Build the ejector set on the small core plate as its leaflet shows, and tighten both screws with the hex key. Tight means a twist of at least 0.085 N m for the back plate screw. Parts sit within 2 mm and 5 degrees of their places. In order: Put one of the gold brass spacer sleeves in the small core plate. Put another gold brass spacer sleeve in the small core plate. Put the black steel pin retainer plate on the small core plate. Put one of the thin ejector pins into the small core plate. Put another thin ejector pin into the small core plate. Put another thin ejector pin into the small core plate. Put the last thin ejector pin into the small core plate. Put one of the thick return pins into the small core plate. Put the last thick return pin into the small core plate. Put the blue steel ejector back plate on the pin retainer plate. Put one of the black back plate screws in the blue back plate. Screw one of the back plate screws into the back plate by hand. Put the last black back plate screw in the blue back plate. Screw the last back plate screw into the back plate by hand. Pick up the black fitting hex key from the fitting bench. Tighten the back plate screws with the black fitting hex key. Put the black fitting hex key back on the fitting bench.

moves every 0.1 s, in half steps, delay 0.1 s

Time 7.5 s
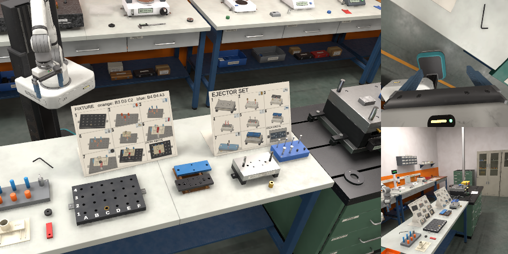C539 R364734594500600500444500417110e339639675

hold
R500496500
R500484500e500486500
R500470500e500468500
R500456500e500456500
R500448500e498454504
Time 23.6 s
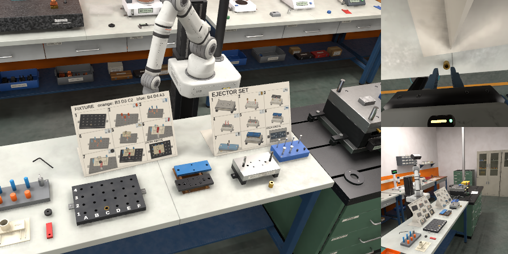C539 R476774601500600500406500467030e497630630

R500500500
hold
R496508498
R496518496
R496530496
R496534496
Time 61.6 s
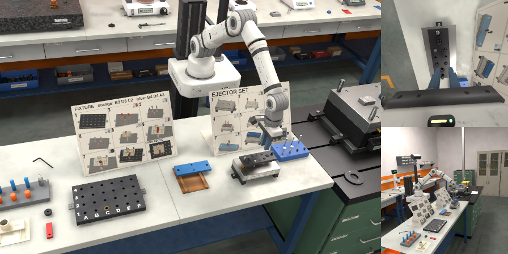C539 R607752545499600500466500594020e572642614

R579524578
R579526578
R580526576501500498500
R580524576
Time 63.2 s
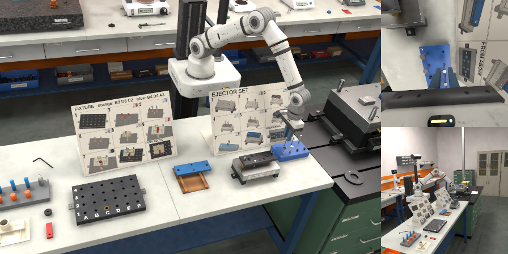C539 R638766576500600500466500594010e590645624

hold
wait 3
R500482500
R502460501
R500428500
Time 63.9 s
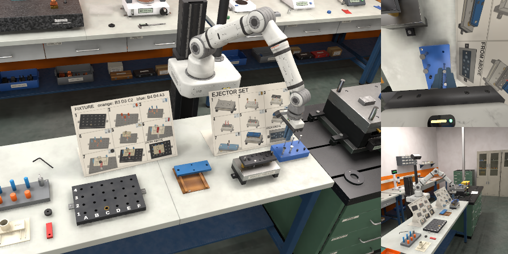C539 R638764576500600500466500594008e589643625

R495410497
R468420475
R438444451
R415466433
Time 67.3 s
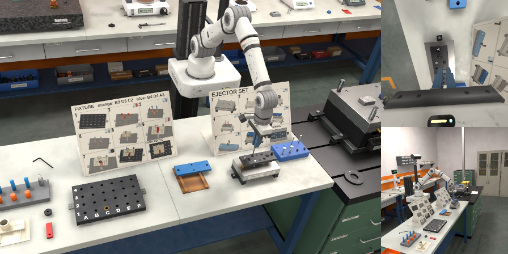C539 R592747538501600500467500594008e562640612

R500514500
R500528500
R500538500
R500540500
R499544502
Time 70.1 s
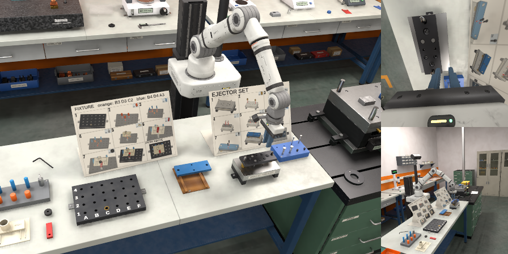C539 R612755553500600500467500594020e574641616

R597516569
R595516568
R595518568
R595518568
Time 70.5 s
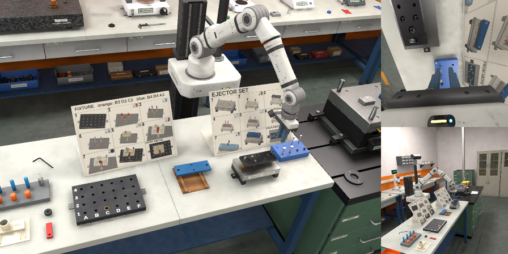C539 R631759567499600500467500594020e584642622

R590522566
R579524557
R551530537
R523530516
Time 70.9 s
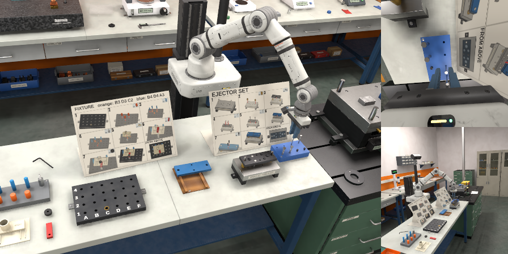C539 R647764579499600499467500594020e594646627

R505520503
hold
hold
hold
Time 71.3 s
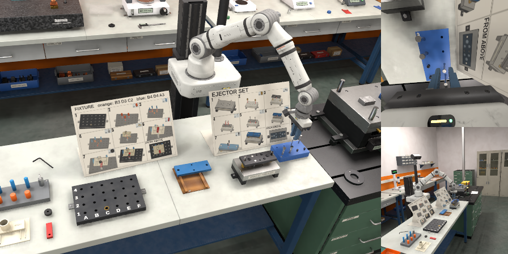C539 R648766579500600500467500594020e595648626

hold
R500500500500500500480
hold
hold
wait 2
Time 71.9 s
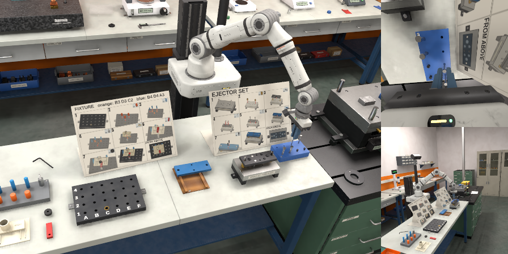C539 R648766579500600500467500594009e595648626

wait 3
R500480500
R500458500
R499428502
R495412497
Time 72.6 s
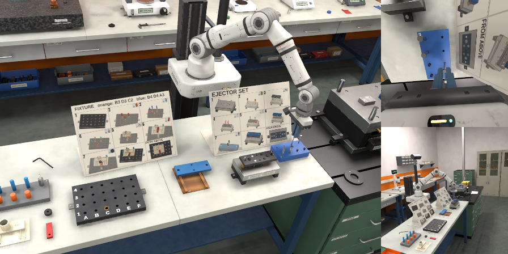C539 R648761579500600500467500594008e593644628

R472416475
R447436449
R431456432
R428466426
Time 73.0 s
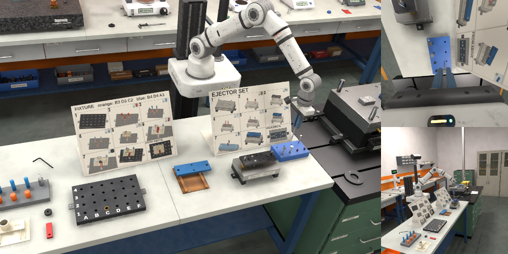C539 R641746572500600500467500594008e585638628

R425470426
R423470426500498500500
R423470426
R423468426500500500500
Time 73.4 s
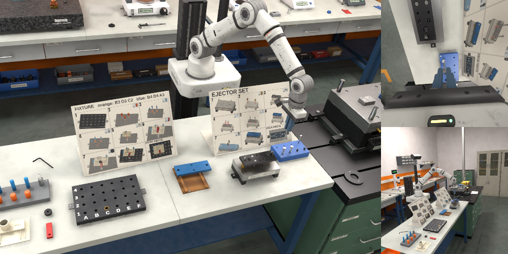C539 R626739557500600500466500594008e576637622

R423472426
R425480426
R433506433
R444530443
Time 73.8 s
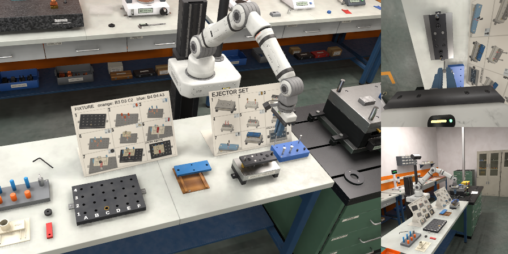C539 R611734541501600500466500594008e569640615

R463546466
R483544485
R496528498
hold
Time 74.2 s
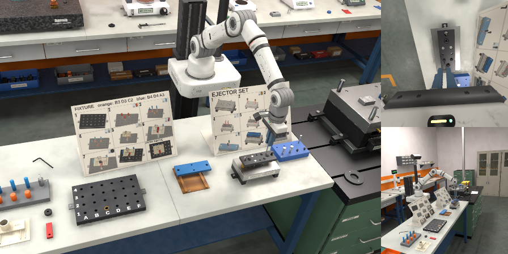C539 R605743535500600500466500594008e568645610

hold
hold
hold
R500504500
R498508499
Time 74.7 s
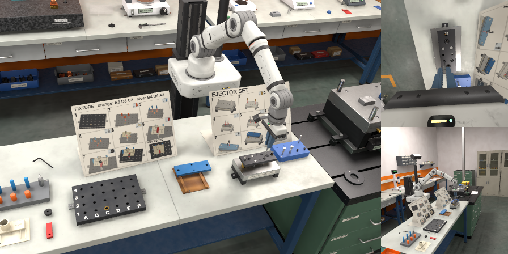C539 R604743535500600500466500594008e568645610

R498510499
R500510500
R500510500
R500510500
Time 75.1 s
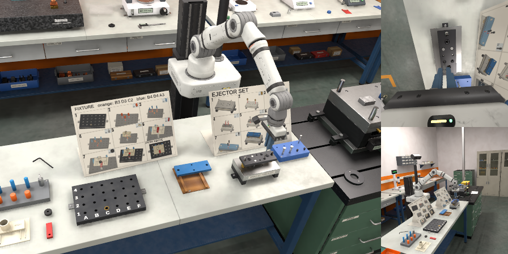C539 R604746535500600500466500594008e568646609

R500506500
hold
hold
R499514502
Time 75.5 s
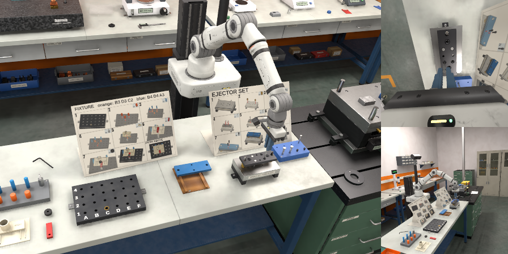C539 R604747535500600500466500594008e569646609

R499528502
R499538502
R500540500
R500542500
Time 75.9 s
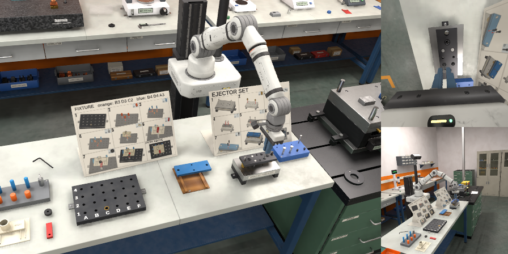C539 R604754535500600500466500594008e569649607

R500544500
R500538500
R500526500
R499512502
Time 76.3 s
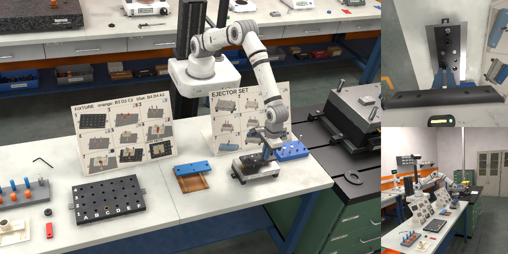C539 R604761535500600500466500594008e571653605

hold
hold
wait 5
R499498502499500502512
hold
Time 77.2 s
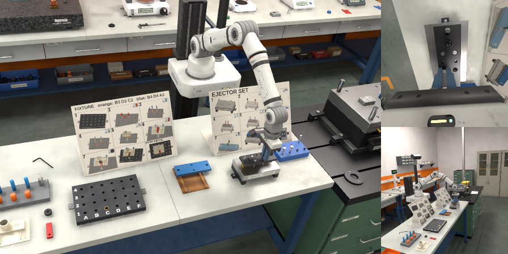C539 R604762535500600500466500594008e571653605

hold
hold
hold
R500500500
hold
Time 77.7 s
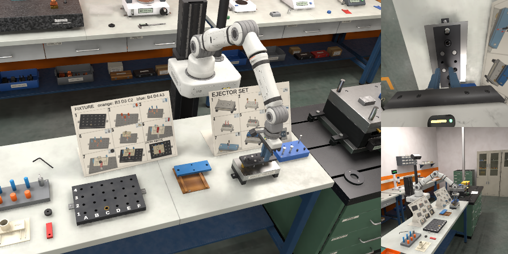C539 R604762535500600500466500594020e571652605

hold
R500484500
R504468504
R525454522
R547454544
R569470559
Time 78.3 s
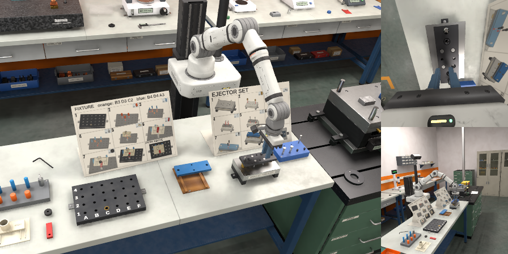C539 R607755538500600499466500594020e572648609

R576492567
R581508570503500499500
R582510573
R582510573
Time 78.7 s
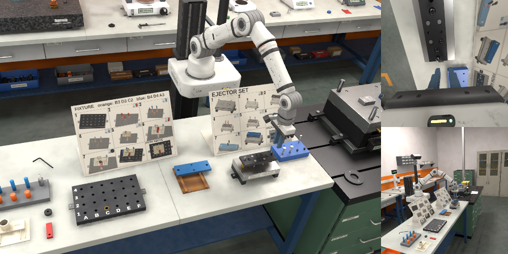C539 R623754552500600500466500594020e580645617

R582510573
R583510571
R580512572
R580512572
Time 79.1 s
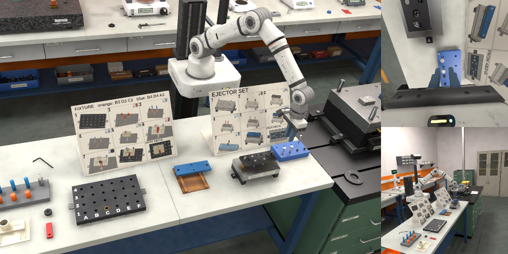C539 R639756567500600500466500594020e589645623

R578514571
R570526560
R554538548
R531540527
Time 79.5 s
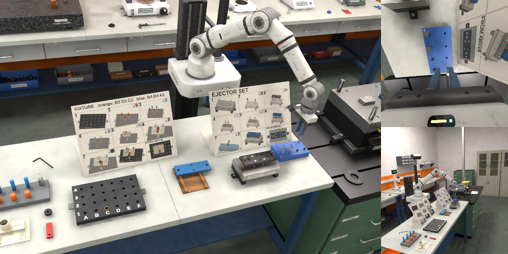C539 R654760580500600500466500594020e597649629

R512534511
R501520503
hold
hold
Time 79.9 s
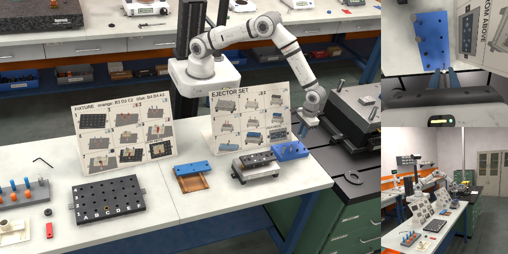C539 R657766583500600500466500594020e600651628

R498498499
hold
hold
hold
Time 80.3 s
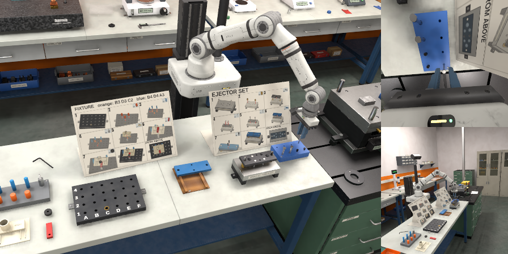C539 R657766583500600500466500594020e599651628

R499500497
hold
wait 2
R500500500500500500480
hold
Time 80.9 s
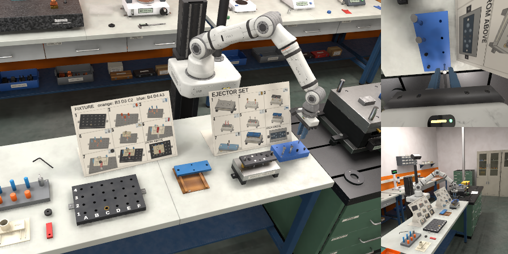C539 R656766582500600500466500594020e599651628

hold
hold
hold
hold
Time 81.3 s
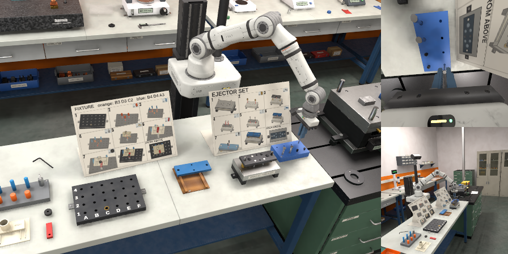C539 R657766582500600500466500594008e599651628

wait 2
R500480500
R500458500
R500428500
R495412497
R469420478
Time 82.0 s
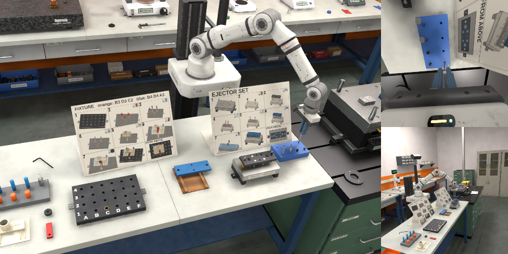C539 R657756582500600500466500594008e596645631

R438444455
R416468440
R411480437
R411482437
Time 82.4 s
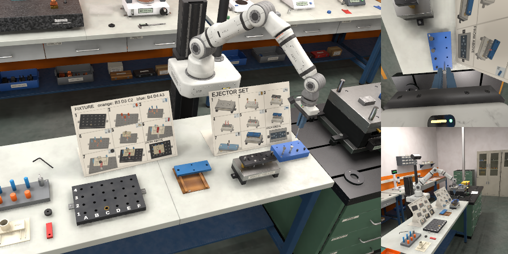C539 R644746573500600501466500594008e586639628

R409484436
R410482434
R410482434
R410482434
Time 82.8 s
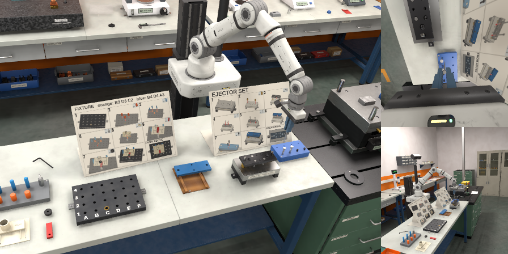C539 R626742559500600501466499594008e576637622

R409484436498500499500
R411490437
R417498442
R442514460
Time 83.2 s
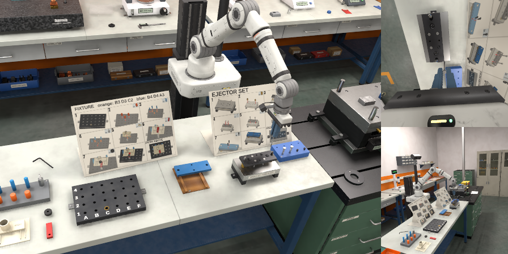C539 R608740546501600500466500594008e568638617

R469524478
R488520492
hold
hold
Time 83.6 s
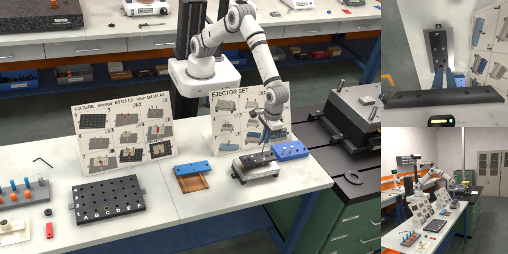C539 R602743541501600500466500594008e566640614

hold
hold
R499504502500502500500
R499508502
R499512502
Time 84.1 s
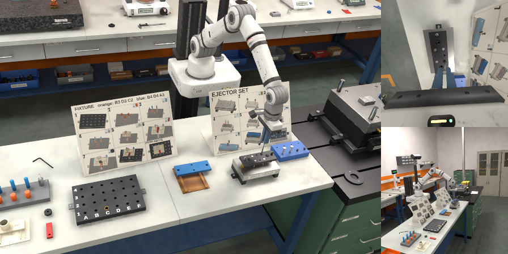C539 R601744541501600500467500594008e566640614

R500512500
R500510500
R500510500
hold
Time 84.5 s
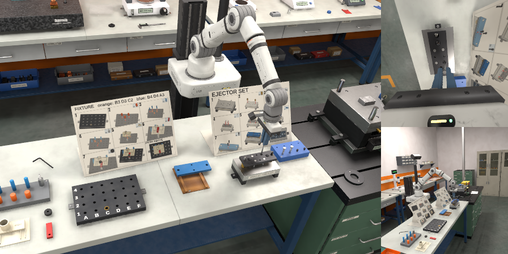C539 R602746541501600500467500594008e567641613

hold
hold
R500512500
R500528500
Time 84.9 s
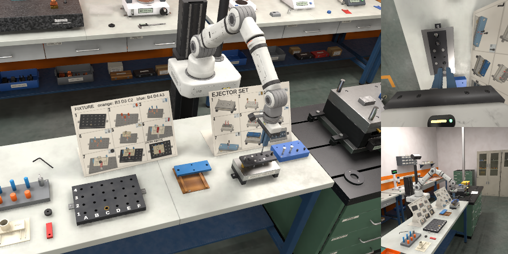C539 R602748541501600500467500594008e567641613

R500538500
R499540502
R499542502
R500544500
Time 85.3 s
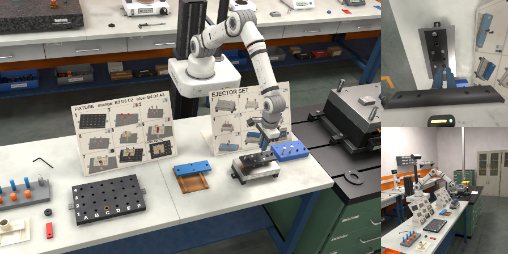C539 R601756541501600500467500594008e568645610

R500538500
R499528502
R499512502
R499504502
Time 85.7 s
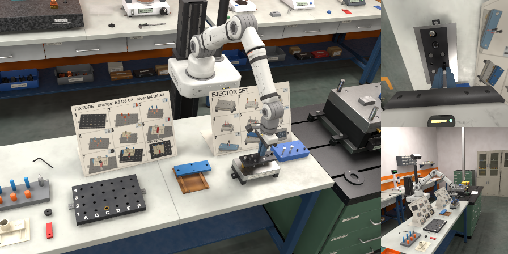C539 R602762541501600500467500594008e569647608

hold
hold
R499500502499500502512
hold
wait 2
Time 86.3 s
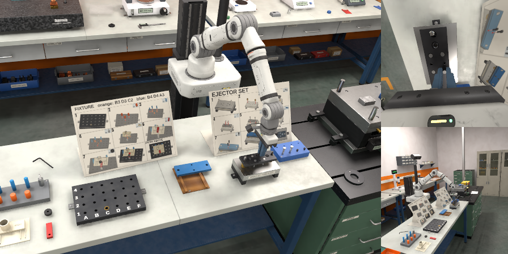C539 R601762541500600499467501594014e569647608

hold
hold
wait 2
R500482500
R505464503
